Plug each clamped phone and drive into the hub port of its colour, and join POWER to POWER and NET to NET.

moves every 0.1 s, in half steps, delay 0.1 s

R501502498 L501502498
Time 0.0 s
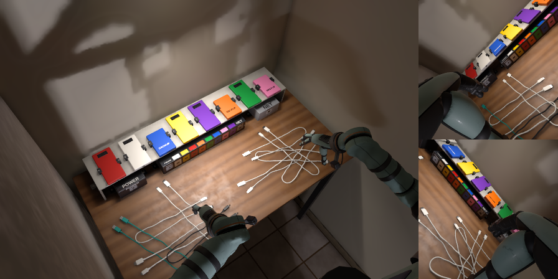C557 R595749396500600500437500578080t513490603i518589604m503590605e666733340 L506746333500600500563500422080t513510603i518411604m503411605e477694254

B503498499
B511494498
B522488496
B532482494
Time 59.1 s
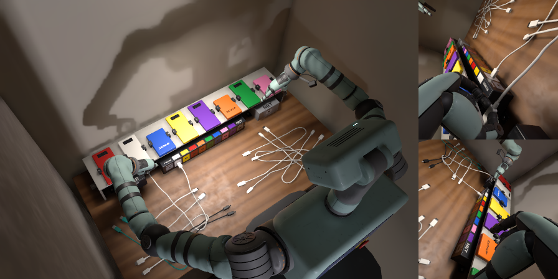C557 R569757464497600508406500466061t513489603i513589604m505537562e647738432 L448794401490597520416503446003t515472590i515451592m506462553e469748320

L496500502
L498500503
L498500503
L498500503i501506496
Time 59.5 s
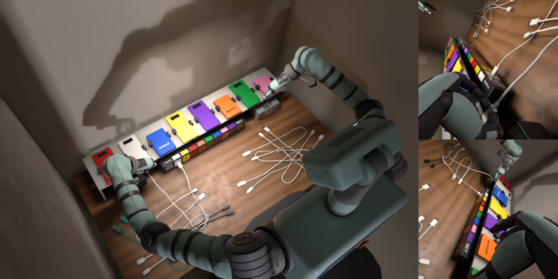C557 R569757464497600508406500466061t513489603i513589604m505537562e647738432 L447794401490597521416503446003t515472590i515451592m506462553e469747322

L498502503t500492496i502508495
L496502502t500491496i502509495
Lt500489495i502510494
L499500502t500488494i502511493
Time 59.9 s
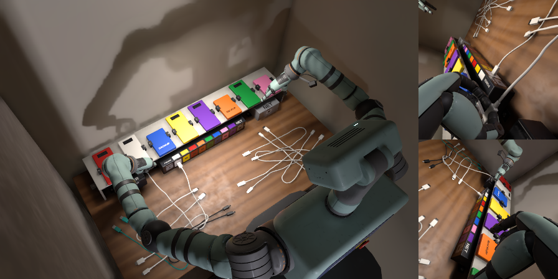C557 R569757464497600508406500466061t513489603i513589604m505537562e647738432 L447794402490597520416503446003t515472590i516451591m506462553e469747323

Lt500487494i502512493
hold
Lt500487493
hold
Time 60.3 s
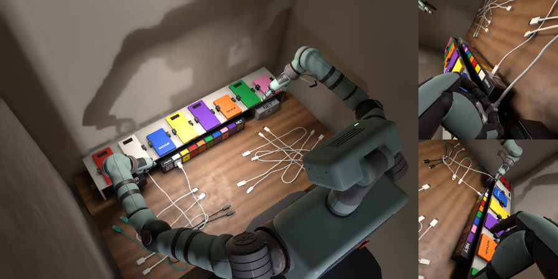C557 R569757464497600508406500466061t513489603i513589604m505537562e647738432 L447794402490597521416503447002t515472591i515451591m506462553e469747323

hold
L498502503500504500500t500485492i503514491
L495502504500512500500t502479486i505519485
L495500504500516500500t502478486i505520485
L497500505500516500500t502477485i505521484
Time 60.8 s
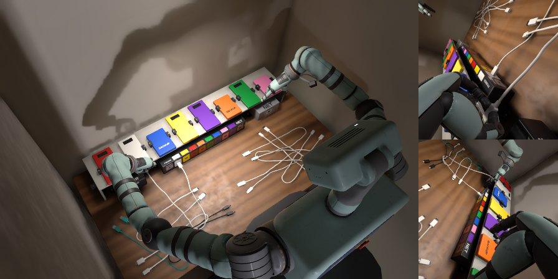C557 R570757464497600508406500466061t513489603i513589604m505537562e647738432 L446794402491597521413503450002t516472591i515451591m506462553e469746325

L497500505500518500500
L497500505500516500500
L498502506500500500500
L498502506500484500500
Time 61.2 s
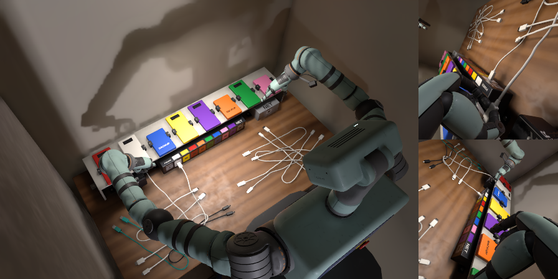C557 R569757463497600508406500466061t513489603i513589604m505537562e647738432 L446794402494597522408503461002t517472591i515451591m506462553e470742331

L498502503500478500500
L498500503501476498500
L495502504501490498500
L495502504500504500500
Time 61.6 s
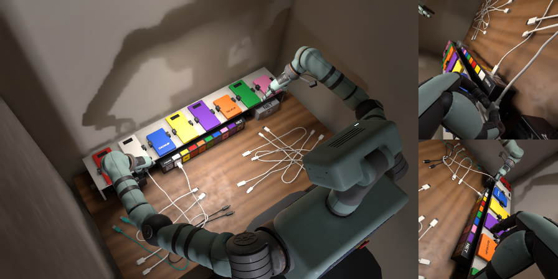C557 R570757464497600508406500466061t513489603i513589604m505537562e647738432 L446794403491597521414503449002t518471591i515451592m506462553e469745326

L495502504500506500500
Lt499478484
hold
hold
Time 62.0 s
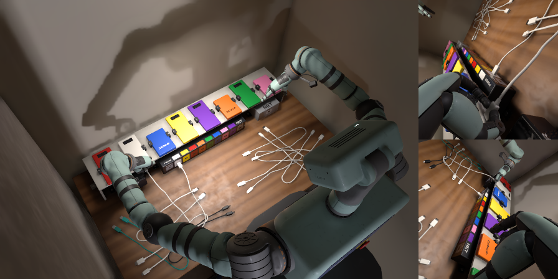C557 R570757463497600508406500466061t513489603i513589604m505537562e647738432 L446794403491597521413503451002t518471591i515451592m506462553e470744328

L495502504
L494502505
hold
L493502507
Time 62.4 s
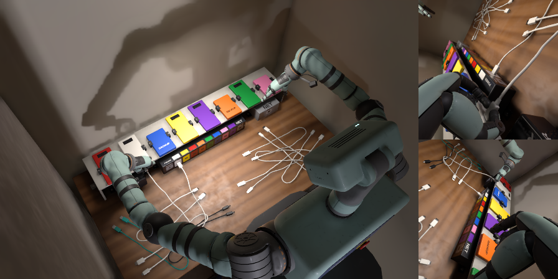C557 R570756463497600508406500466061t513489603i513589604m505537562e647738432 L446794403491597521413503451002t518471591i515451592m506462553e470744328

hold
L494502505t501478484i505521484
hold
hold
L496504502t499488493i502512493
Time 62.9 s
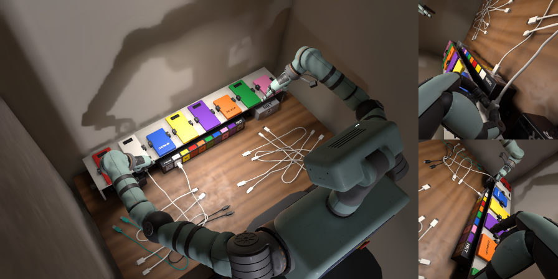C557 R570757463497600508406500466061t513489603i513589604m505537562e647738432 L445794404491597521413503451002t518471591i515451592m506462553e470744329

L498504499t499500500i500501500
L499504497t499501500i499499500
L502502494t499502500i498498500
L505502489501494506500t499503500i499498500
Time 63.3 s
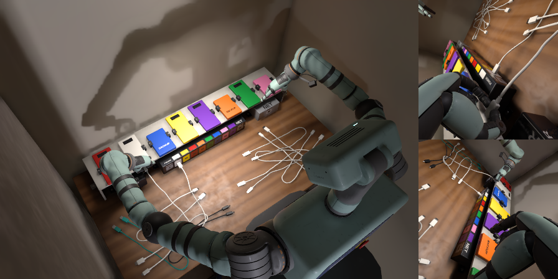C557 R569757464497600508406500466061t513489603i513589604m505537562e647738432 L445794404491597521413503451003t518472591i516450592m506462553e470744328

L514500483505490511500t500503500i500498499
L519502479509490508500t500503500i500498499
L515504481508490506500t499501500m500501503
L510504490505494503500t498500500m500501506
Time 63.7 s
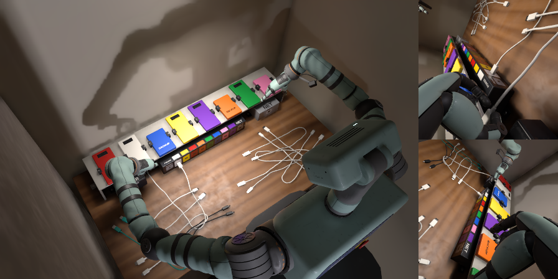C557 R569757464497600508406500466061t513489603i513589604m505537562e647738432 L448794401484596524417500445007t518475591i515447591m506462553e469749318

Lm500501506
Lt498500500m500500505
Lm499500504
Lt499497500i500503500m499500503
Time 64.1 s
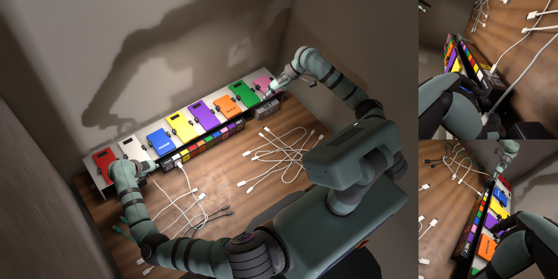C557 R569757464497600508406500466061t513489603i513589604m505537562e647738432 L448795400482595525418500443007t516475591i515446591m506464560e469751314

Lt499495500i500505500
L500502500
Li501505500
Lt500498500i501505500
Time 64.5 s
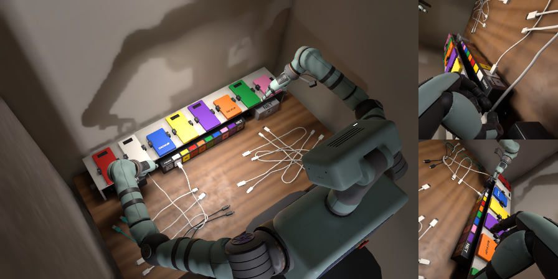C557 R569757464497600508406500466061t513489603i513589604m505537562e647738432 L448795400482595525418500443001t515471591i515451592m505464562e469751315

L501500498t500503500i501505500
Li500505500
Li500505499
Lt500497499i500502499
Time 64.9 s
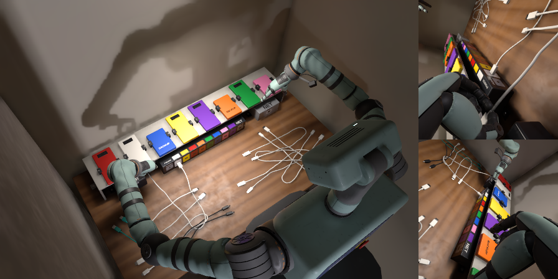C557 R569757464497600508406500466061t513489603i513589604m505537562e647738432 L448795400483595525417500443000t515473591i516456592m505464562e469751315

Lt501489496i502507495m500500499
Lt502484492i503512491m501500497
L497500501t502484491i503513490
L496500502i503514490m500500497
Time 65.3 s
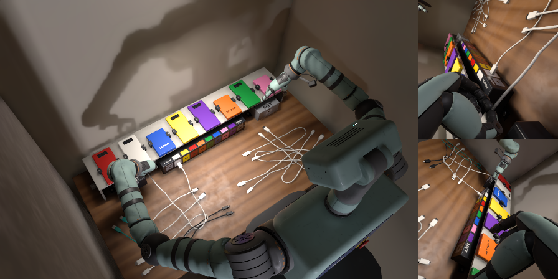C557 R569757464497600508406500466061t513489603i513589604m505537562e647738432 L448795400483595525417500444000t515470590i516457591m505464560e469751315

L494498505t502487493i503512492m500500497
L493498507t502485492i503513491
L492498509m500500497
L490498510
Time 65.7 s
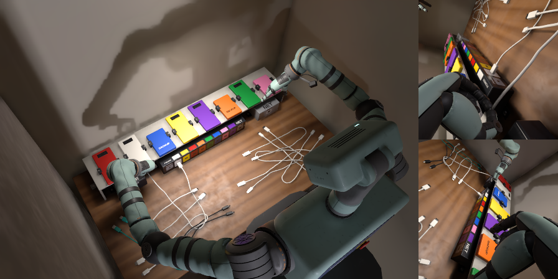C557 R570757463497600508406500466061t513489603i513589604m505537562e647738432 L448795400483595525417500444000t516469590i516457591m506464557e469751316

L490498510i503514490m500500497
hold
hold
L494500505m500499499
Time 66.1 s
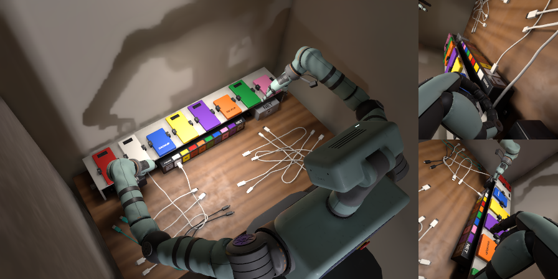C557 R570756463497600508406500466061t513489603i513589604m505537562e647738432 L448794401482595525417500444000t516469590i516457591m506464554e469750317

L496500502t500491495i502508494m500499501
L498500499t499500499i500497498m500500505
L499498497t499507502i499489500
L499496497t498509502i498488500m500500507
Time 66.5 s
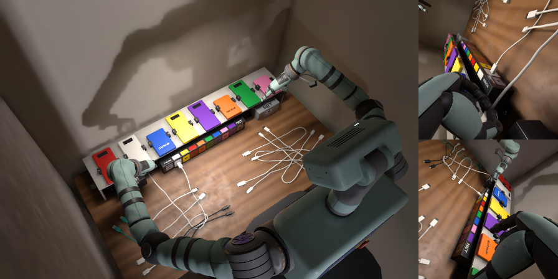C557 R569757464497600508406500466061t513489603i513589604m505537562e647738432 L448794400482595525417500444000t516469589i516454591m506463556e469751316

L503494495500502500500t498509502i498490501
L511484491500508500500t499504500i499496501m500500504
L523474484500518500500
L547468474501534498500t500499499i500501500
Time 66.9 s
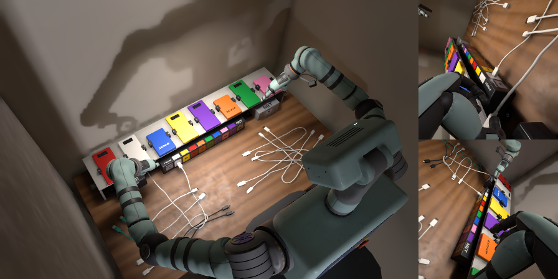C557 R569757464497600508406500466061t513489603i513589604m505537562e647738432 L449791399484595526415500447011t514478591i514444592m506463562e468750314

L571470466501548498500
L588486463500556500500
L599504466498556499500
L605514467498554499500
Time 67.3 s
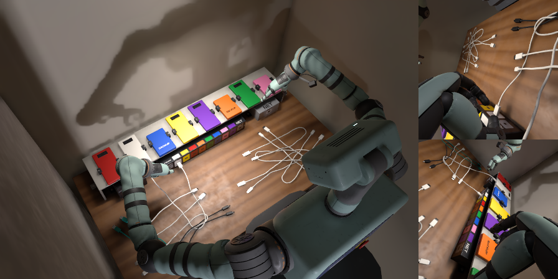C557 R569757464497600508406500466061t513489603i513589604m505537562e647738432 L466787392493595531402499481010t514477590i514444592m506464563e467750310

L606520468499554497500
L605522470499554497500
L604520469500554500500
L605520467498554499500
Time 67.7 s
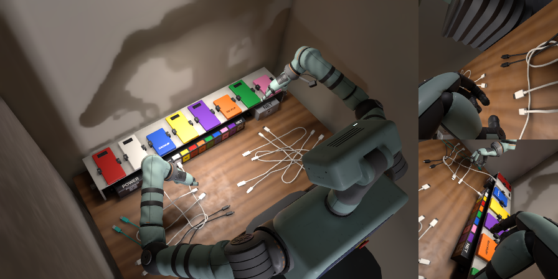C557 R569757464497600508406500466061t513489603i513589604m505537562e647738432 L489791386506595531402499522010t514477590i514445592m506464563e470753309

L606522468499554497500
L602524471499554497500
L598524473498554499500
L583524474500554500500e527516538
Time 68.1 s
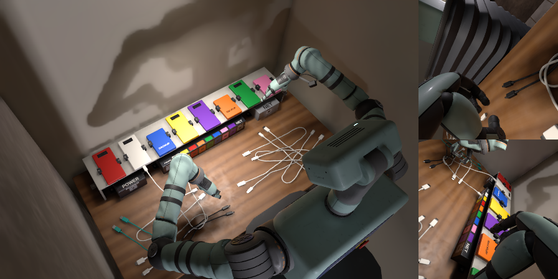C557 R569757464497600508406500466061t513489603i513589604m505537562e647738432 L512795379518595525419500559010t514477590i514445592m506464563e473757313

L562524480500552500500
L537520489500540500500
L516514494500524500500
hold
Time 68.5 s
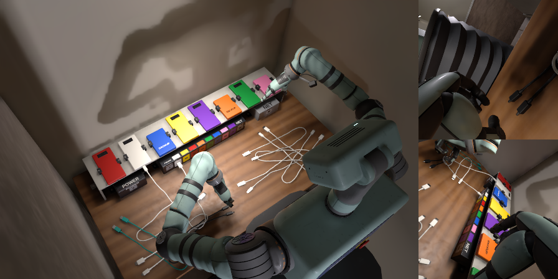C557 R570757464497600508406500466061t513489603i513589604m505537562e647738432 L524800376525595518444500583010t514477590i514445592m506464563e478759321

L499502497500502500500
L499502497
L501502498
L503504499
L512512503500502500500
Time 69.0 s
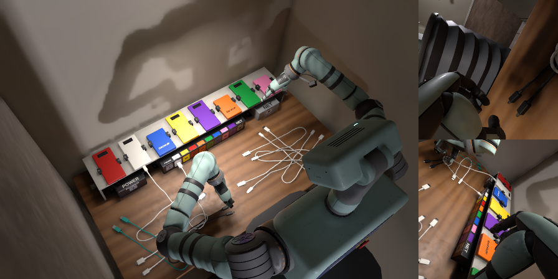C557 R569757464497600508406500466061t513489603i513589604m505537562e647738432 L524800375526595517446500584010t514477590i514445592m506464563e479759322

L523522506500506500500
L535542509500508500500
L541558511500508500500
L532556507500506500500
